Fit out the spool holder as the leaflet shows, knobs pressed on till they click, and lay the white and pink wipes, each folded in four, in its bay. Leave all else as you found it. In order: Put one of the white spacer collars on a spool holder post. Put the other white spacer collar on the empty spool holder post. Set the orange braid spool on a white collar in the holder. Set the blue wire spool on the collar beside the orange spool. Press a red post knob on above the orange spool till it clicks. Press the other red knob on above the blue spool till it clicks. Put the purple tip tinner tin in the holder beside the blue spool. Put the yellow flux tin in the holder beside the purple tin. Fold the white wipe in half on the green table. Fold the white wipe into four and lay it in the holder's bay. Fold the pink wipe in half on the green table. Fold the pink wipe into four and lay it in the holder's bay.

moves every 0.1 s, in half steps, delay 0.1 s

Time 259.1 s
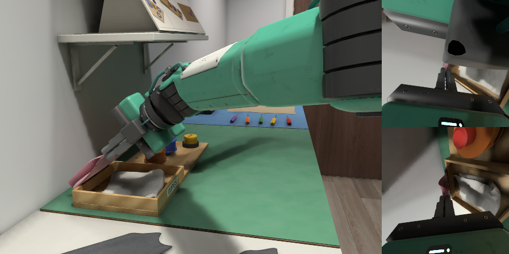C514 R465557425422560485562577484002e572527501 L462556410428563529562577484003e540501312

R561538486489500463500 L561540486489500463500
R555542489492500465500 L557544489490500465500
R545536490492500471500 L547538490492500471500
R535530492493500479500 L535530494495500478500
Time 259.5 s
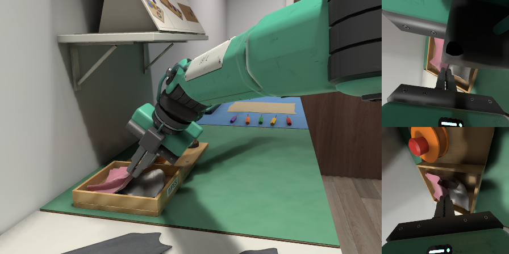C514 R477566422439577481579557479002e573529502 L474565407447582524579557479003e541498311

R520516496497500488500 L522516495497500488500
R508504499
R504498501500500498500 L502498502500500498500
R502498502
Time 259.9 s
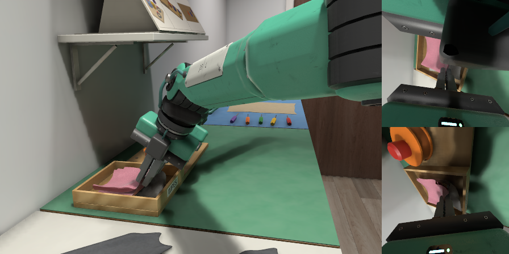C514 R481569421445581479583550478002e573530501 L477568406454586523583551478003e541499311

L502498502
hold
hold
R502496504
L502498502
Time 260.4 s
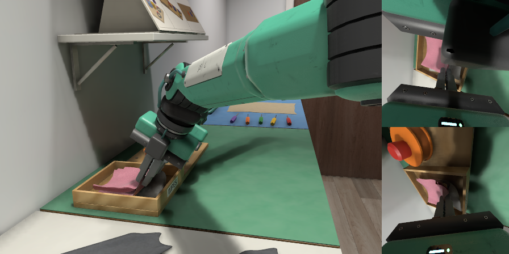C514 R480569421446581479584550478002e573530501 L477568407454586523584550478003e540499311

R502496504
hold
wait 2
R504498501500500500516 L504496501500500500515
R504496501
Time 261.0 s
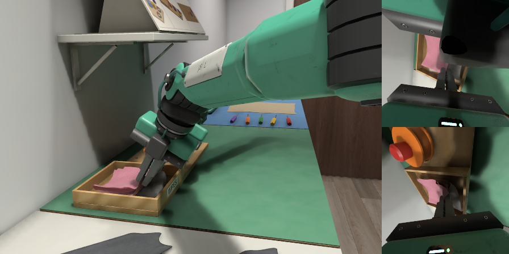C514 R481569421446581479584550478002e573530502 L477568407454586523584550478003e540499311

L502496502
R504494501 L502494500
R515482504 L512480497
R529464507 L527462491500500500517
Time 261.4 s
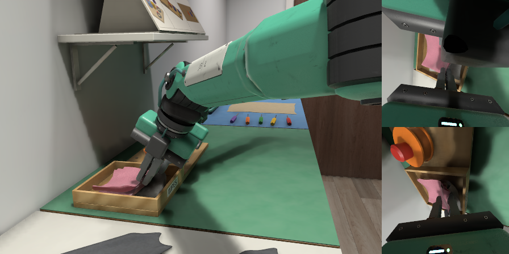C514 R481568421446582479584550478018e573530502 L478567407454586523584550478003e540499311

R551448502 L546446482e514472470
R568444496500500500517 L561442474498500500516e520464463
R580448492503500496500 L573448467498500496500
R586458491507502489540e502474516 L578460462497500490529
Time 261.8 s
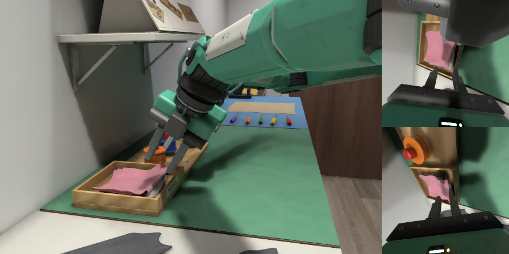C514 R493558421446582479584550478033e575527508 L488556402454586523584550478036e544493304

R584468498510506481530e497468506 L574468459496500484500
R581476504511508474538e494470499 L568474461495500478537
R578478509512508470500 L566476462493500477500
R574478509515508472524 L562478464493500477524
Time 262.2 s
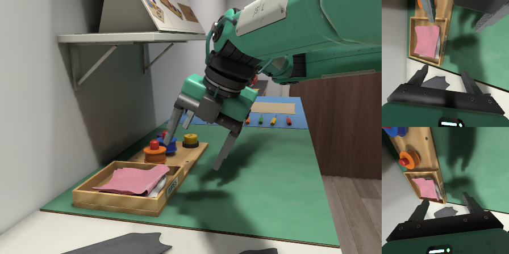C514 R510551421457590488589539477094e575520510 L503550393465592520589539477094e550489295

R561482507513506476500 L551480470496500480500
R545486505508504483500 L538484479496500486500
R525492505505502489500 L521492489497500492500
R510496503
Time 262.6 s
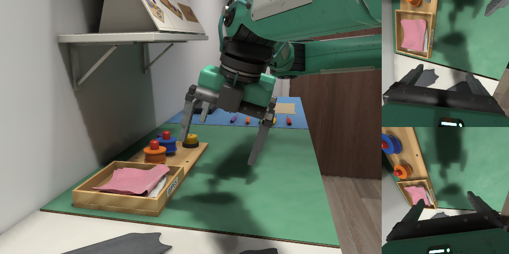C514 R521548422471596496593527476110e573516508 L513546387476596517593528476110e554487289

L502498502
hold
hold
hold
